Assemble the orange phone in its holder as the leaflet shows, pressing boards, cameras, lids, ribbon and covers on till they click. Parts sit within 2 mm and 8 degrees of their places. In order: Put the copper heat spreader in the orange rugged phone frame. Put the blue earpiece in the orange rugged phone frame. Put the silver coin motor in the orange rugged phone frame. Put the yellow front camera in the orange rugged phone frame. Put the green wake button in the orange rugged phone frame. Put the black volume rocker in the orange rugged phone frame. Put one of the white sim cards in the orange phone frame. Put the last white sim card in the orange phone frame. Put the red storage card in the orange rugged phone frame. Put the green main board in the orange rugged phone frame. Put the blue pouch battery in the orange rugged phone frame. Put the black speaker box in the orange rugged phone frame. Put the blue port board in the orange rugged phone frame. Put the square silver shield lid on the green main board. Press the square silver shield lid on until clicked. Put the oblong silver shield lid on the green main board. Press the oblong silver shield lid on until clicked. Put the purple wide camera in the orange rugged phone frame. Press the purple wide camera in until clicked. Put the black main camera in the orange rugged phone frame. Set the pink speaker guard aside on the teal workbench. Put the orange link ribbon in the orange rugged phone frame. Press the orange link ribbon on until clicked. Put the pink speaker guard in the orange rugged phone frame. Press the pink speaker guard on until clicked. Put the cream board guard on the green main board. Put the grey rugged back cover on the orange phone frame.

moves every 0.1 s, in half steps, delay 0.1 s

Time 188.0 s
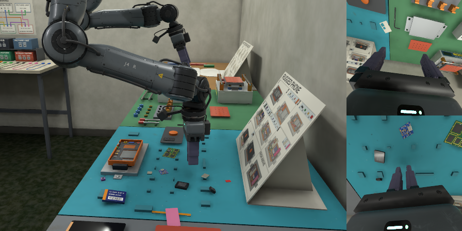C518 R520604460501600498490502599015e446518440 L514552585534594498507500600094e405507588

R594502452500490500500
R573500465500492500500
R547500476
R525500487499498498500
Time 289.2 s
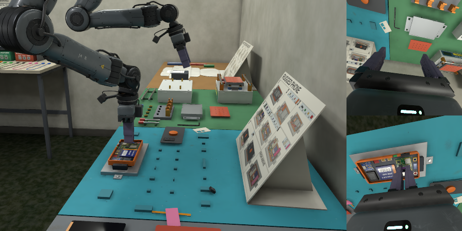C518 R463603501500600500507500600011e420510431 L514552585534594498507500600094e405507588

R502504506502502499500
hold
hold
hold
hold
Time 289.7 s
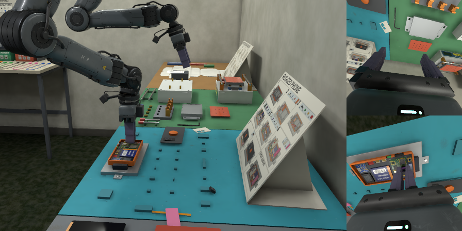C518 R463603502500600501508499600011e420511431 L514552585534594497507500600094e405507588

R499502498
hold
R499504498
R500504500
R500506500
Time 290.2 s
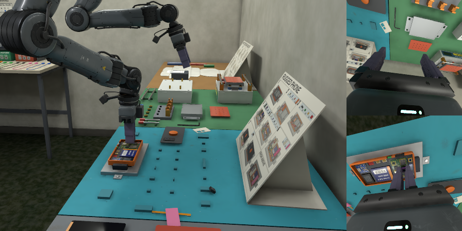C518 R463604501500600501508499600011e420511431 L514552585534594497507500600094e405507588

R500506500
R500506500
R501506502
R501506502
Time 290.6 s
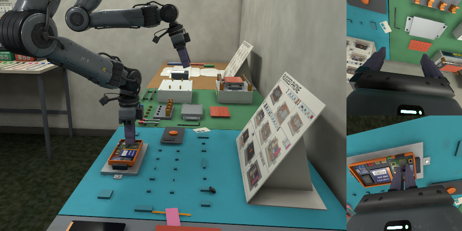C518 R463605501500600501508499600011e420511432 L514552585534594497507500600094e405507588

hold
hold
R500500500500500500510
R500500500500500500504
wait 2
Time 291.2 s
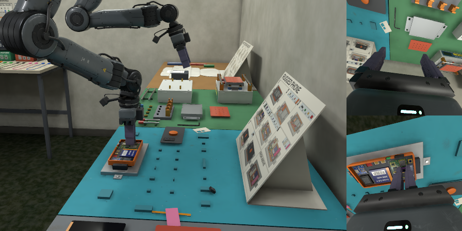C518 R463606501500600501508499600013e420511432 L514552585534594497507500600094e405507588

hold
R500498500
R499494498
R499492498
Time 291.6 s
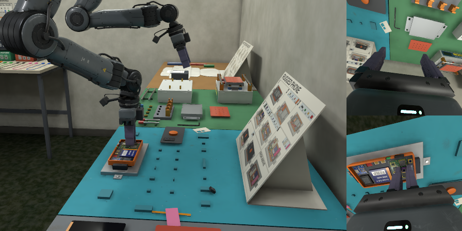C518 R463605501500600501508499600015e420511432 L514552585534594497507500600094e405507588

R499494498
R499496491
R497498485
R495500486
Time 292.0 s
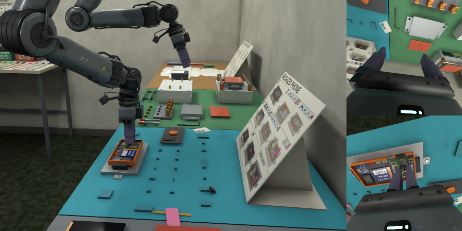C518 R463604500500600501508499600015e419510430 L514552585534594497507500600094e405507588

R497502492
R499506496
R500510497
R500510500
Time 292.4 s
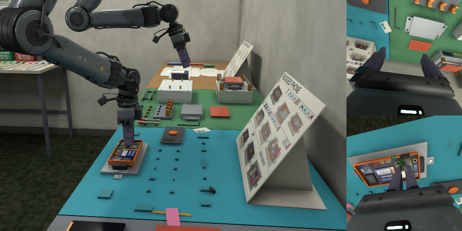C518 R463605498500600501508499600015e418509430 L514552585534594497507500600094e405506588

R498512501
R498514501
hold
hold
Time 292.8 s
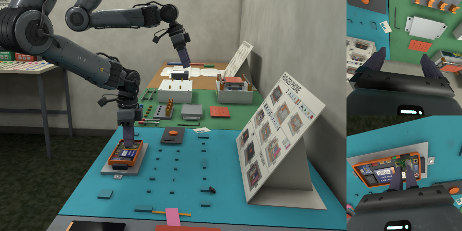C518 R463605498500600501508499600014e418509430 L514552584534594497507500600094e405506588

hold
R498508501
R498502501
R498498501
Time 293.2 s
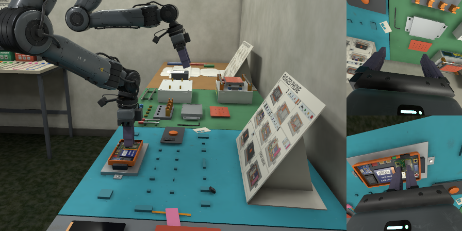C518 R463605498500600501508499600015e418510430 L514552585534594497507500600094e405507588

R498496501
R500496500
hold
hold
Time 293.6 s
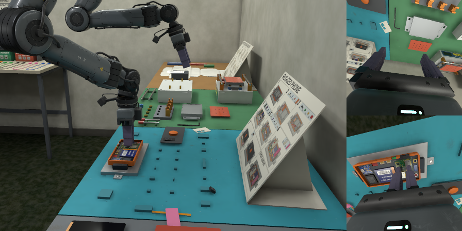C518 R462604498500600501508499600015e418509430 L514552585534594497507500600094e405507588

R500494500500500500508
R502488499
R503486498
R510486493498500501500
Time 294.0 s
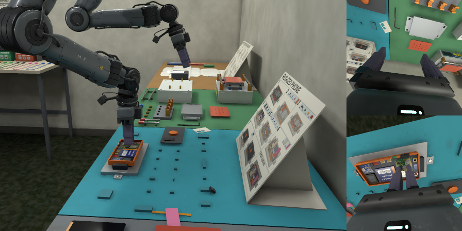C518 R462603498500600501508499600015e418509429 L514552585534594497507500600094e405507588

R525490477498498504500
R545496460499498506500
R565500443501496509500
R581502427500494510500
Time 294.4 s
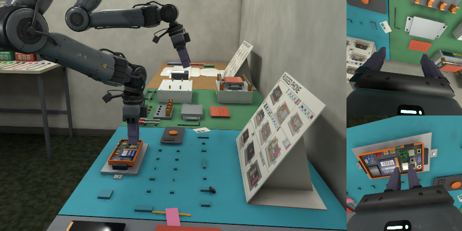C518 R470601492497600500506500600023e411510437 L514552585534594497507500600094e405507588

R590504413498494511500
R599502405498494514500
R603502404498494514500
R605502406499494513500
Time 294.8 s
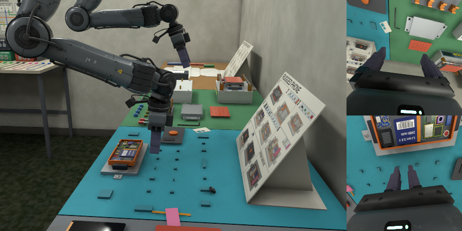C518 R490602473487599499501501600023e419518459 L514552585534594497507500600094e405507588

R603500404499494513500
R603498407499494513500
R601498408499494513500
R594498415498494511500
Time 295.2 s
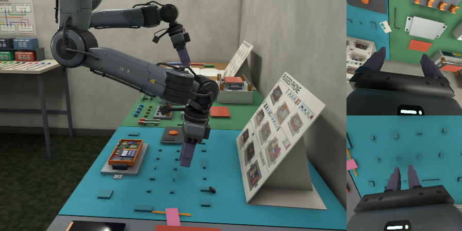C518 R513602453477597499497500600023e446522461 L514552585534594498507500600094e405506588

R574500432497496510500
R554500449497498507500
R532500470500498503500
R517500486
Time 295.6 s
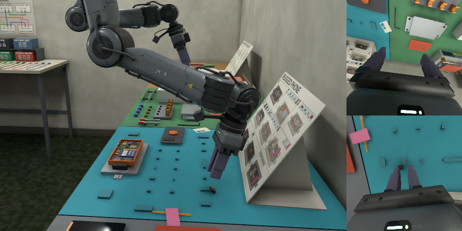C518 R528602440471596498494500600023e463519454 L514552585534594497507500600094e405506588

R505500494500500500500
R502500499
hold
hold
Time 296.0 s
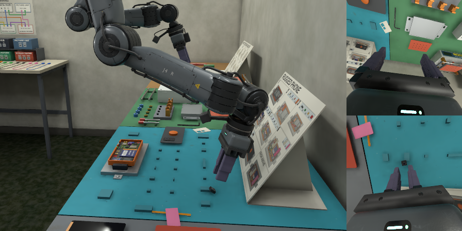C518 R529602439471596498493500600023e464519453 L514552585534594497507500600094e405507588

R500510500
R500520500501502502500
R497530500
R497536500503502500500
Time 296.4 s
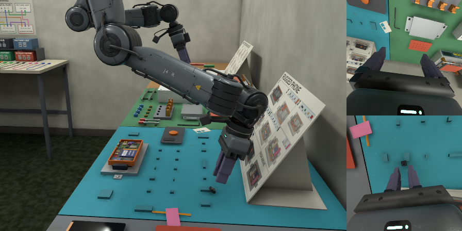C518 R529605439470595499494500600023e466518451 L514552585534594497507500600094e405507588

R496532498
R496522498
R496514501
R497508502
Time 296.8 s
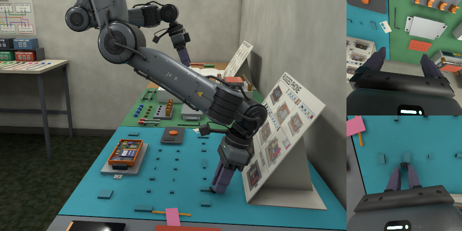C518 R528611439470595500495499600023e468517450 L514552585534594497507500600094e405507588

R500504500
hold
hold
hold
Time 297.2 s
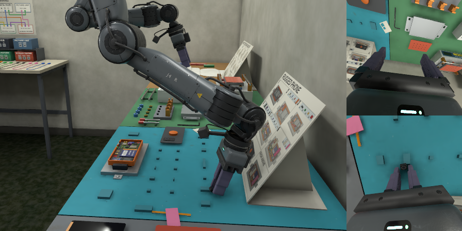C518 R528612439470595500495499600023e468517450 L514552585534594497507500600094e405507588

R500500500501500502477
hold
R501500502500500500500
hold
hold
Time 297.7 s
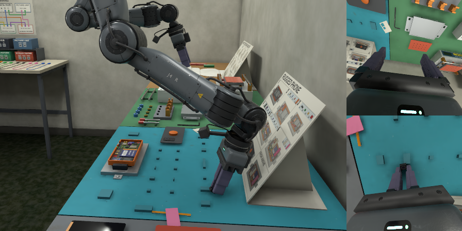C518 R528612439469595500495498600015e469517450 L514552585534594497507500600094e405507588

hold
R500496500
R500488500
R500476500
R500464500
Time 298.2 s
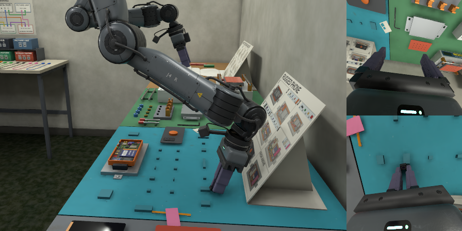C518 R528610439470595500495498600015e467518451 L514552585534594497507500600094e405507588

R497458502500500500500
R493460505499500498500
R480472520499502496500
R464486538500502490500
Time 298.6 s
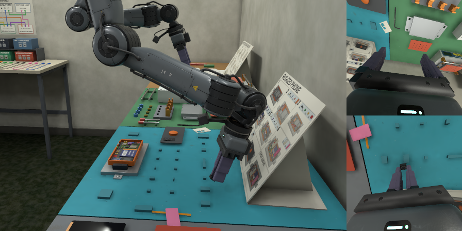C518 R527602440471596500495499600015e461520456 L514552585534594497507500600094e405507588

R443498561498502484500
R427502580497504475500
R414502593497506472500
R408500598498506470500e353474455
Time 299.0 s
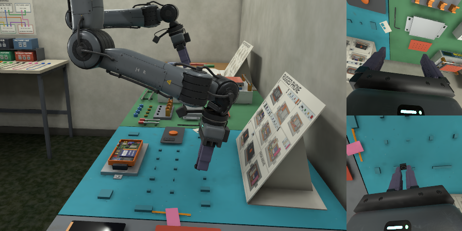C518 R514600454486599499498501600015e434521460 L514552585534594497507500600094e405507588

R414500596501506470500
R421500589501504474500
R430500584503504476500
R433502578501504477500
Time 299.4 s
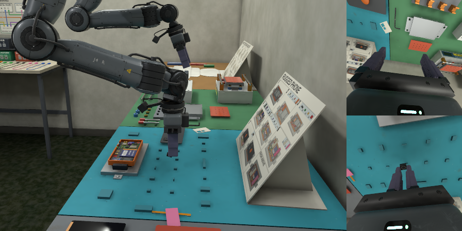C518 R496600474506600498502502600015e415512438 L514552585534594497507500600094e405507588

R432502570499504478500
R434502567500504480500
R433502568502504479500e531504488
R430502570501504477500e516518526
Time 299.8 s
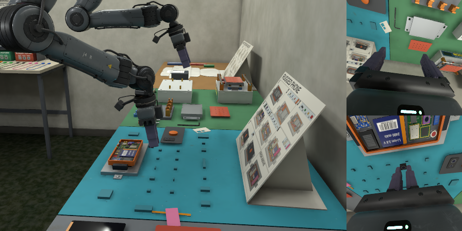C518 R481600490522598499506500600015e422509425 L514552585534594497507500600094e405507588

R445502557499504481500
R465506537498502487500
R483508517
R493506507499500498500
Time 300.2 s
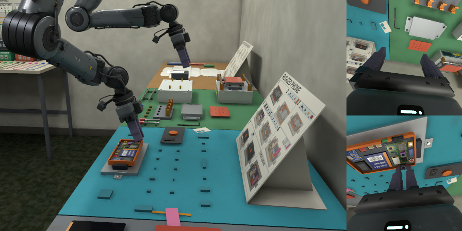C518 R470601501534594498507499600015e422512432 L514552585534594498507500600094e405507588

R500504500
hold
hold
hold
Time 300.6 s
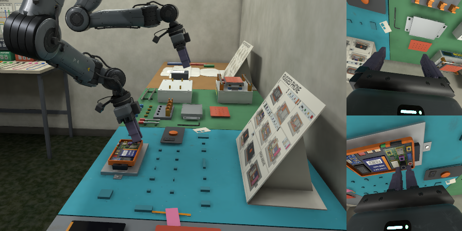C518 R470602501534594498507500600015e422512433 L514552585534594497507500600094e405507588

R500500500501500502500
R500500500501500504500
R500502500500500507500
R501502502501502509500
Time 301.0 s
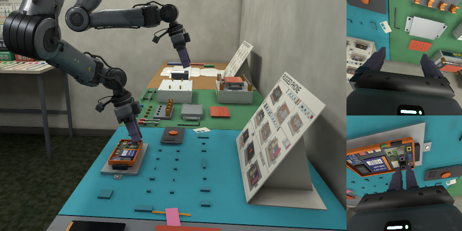C518 R470602501531595498508500600015e422512432 L514552585534594497507500600094e405507588

R500500500501502509500
R500500500500500507500
R500502500
R500506500
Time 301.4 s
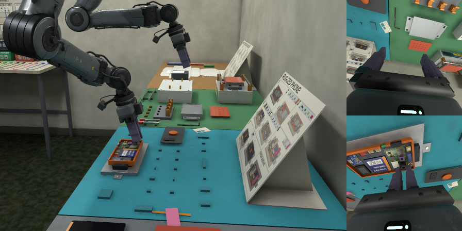C518 R470602501527596498508500600015e422512432 L514552585534594497507500600094e405507588

R500508500
R500508500
R500510500
R500510500
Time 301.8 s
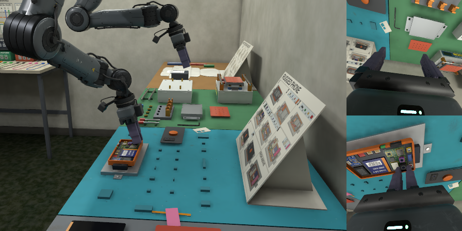C518 R470604501527596498508500600015e422512433 L514552585534594497507500600094e405507588

R500508500
R500512500
hold
R499512498
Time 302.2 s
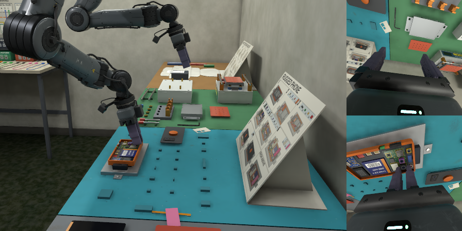C518 R470605501527596498508499600015e422512433 L514552585534594497507500600094e405507588

hold
hold
R499510498
R499508498
R499504498
hold
R500502500
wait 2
R499502498500500500510
R499502498500500500504
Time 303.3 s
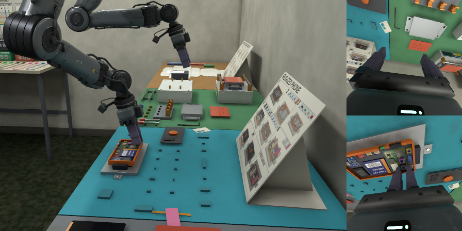C518 R470605501527596498508499600015e422512433 L514552585534594497507500600094e405507588

hold
R500502500
R500500500
R500494500
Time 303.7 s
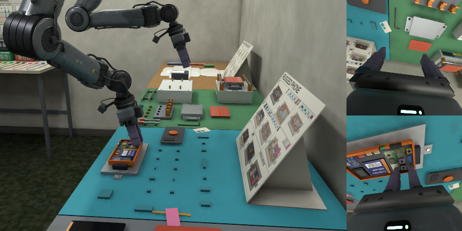C518 R470605501527596498508500600019e422512433 L514552585534594497507500600094e405507588

R500488503
R500484500
R501486494500502500500
R502490489500504500500
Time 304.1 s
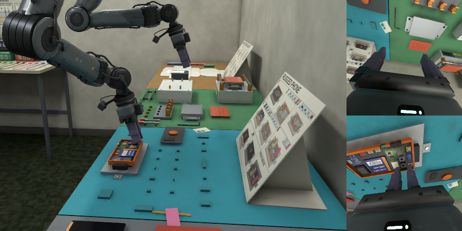C518 R470602501527596498509499600019e422512432 L514552585534594497507500600094e405507588

R506496474501510502500e499490478
R513500453504518502500
R523500429507528503500
R527502404509538506500
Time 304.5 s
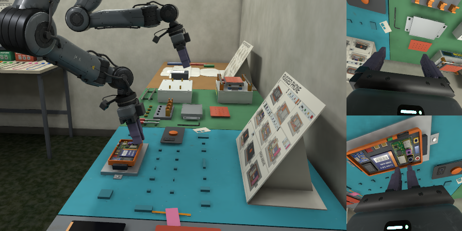C518 R473601491525597497522497597019e419508426 L514552585534594497507500600094e405507588

R535502387509546506500
R540502373509550506500
R537502370507552507500
R539502366507554507500
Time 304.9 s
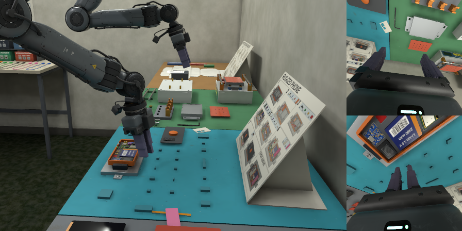C518 R481602464519598495556493582019e409500421 L514552585534594497507500600094e405507588

R539502366506554505500e477508533
R538502364505554507500e498522538
R538502364505554507500e519534540
R539502369503554505500e537540535
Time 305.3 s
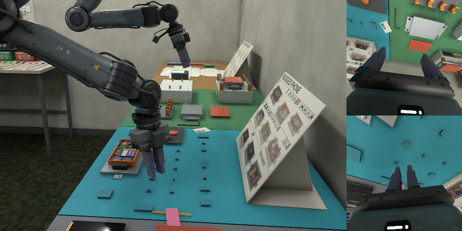C518 R490602435512599494585493552019e407504430 L514552585534594497507500600094e405507588

R536502376502552506500e552538524
R533500388501548504500e560532511
R528500409500538503500
R520500432500528503500
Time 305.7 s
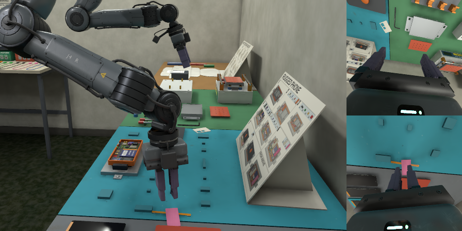C518 R498603411506599492598495519019e419511433 L514552585534594497507500600094e405507588

R515500455500518503500
R507500475498510501500
R502500489
R500500497500500500500
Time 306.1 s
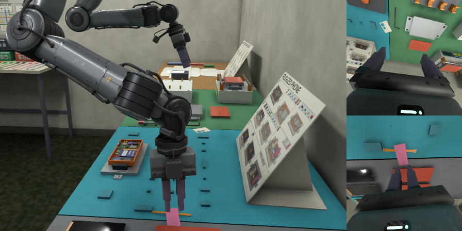C518 R500603404504599491599496510019e423513433 L514552585534594497507500600094e405507588

hold
R500500500
hold
hold
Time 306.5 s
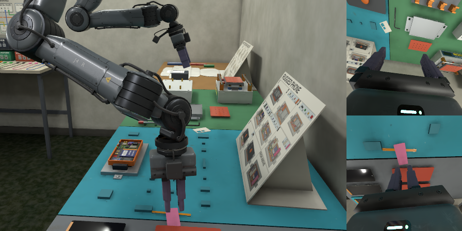C518 R500603404504600491599496510019e423513433 L514552585534594497507500600094e405507588

R499510506500500503518
R498522511499500506500
R499532516500500507500
R499536516501500509500
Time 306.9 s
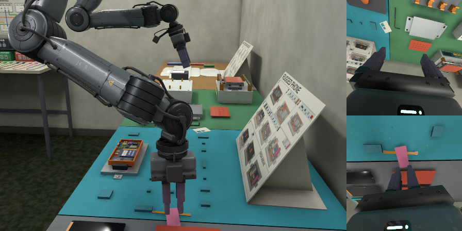C518 R499607406501600491599500510021e425513433 L514552585534594497507500600094e405507588

R501530512
R499522506500500503500
R498514501
R500508500
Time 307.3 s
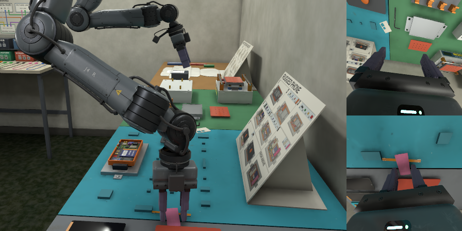C518 R499612408498600491599503510037e428514433 L514552585534594497507500600094e405507588

hold
hold
R500500500500500500497
hold
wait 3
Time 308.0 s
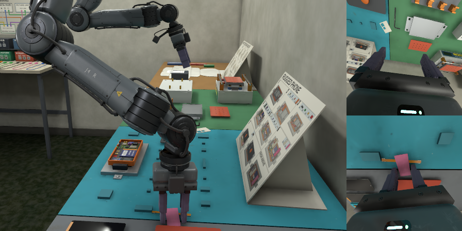C518 R499613408498600491599503510034e428514433 L514552585534594497507500600094e405507588

R500500500500500500497
hold
R500500500500500500497
hold
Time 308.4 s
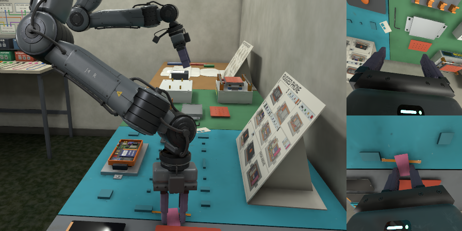C518 R499613408498600491599503510030e428514433 L514552585534594497507500600094e405507588

hold
R500498500500500500497
R500494500
R500488500
R500478500
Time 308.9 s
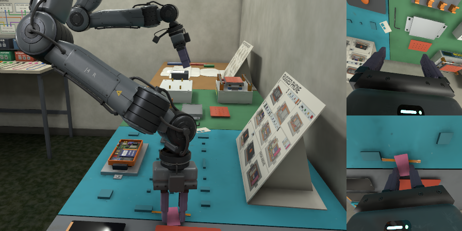C518 R499611408498600491599503510029e428514433 L514552585534594497507500600094e405507588

R505472504
R531478520499500498500
R558486537496500498500
R579494552495500496500e541508503
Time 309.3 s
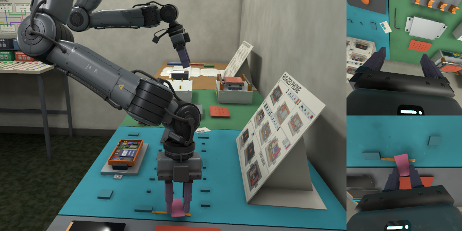C518 R506607412499599490599502510029e430515435 L514552585534594497507500600094e405507588

R582500552494500495500
R562504539495500496500
R537506525496500498500
R515510511
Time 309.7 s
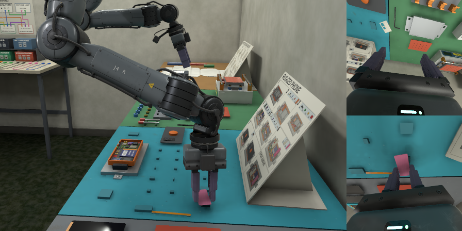C518 R519607421501599486600500510029e439516435 L514552585534594498507500600094e405507588

R504514502
R500516500
R500516500
R500510500
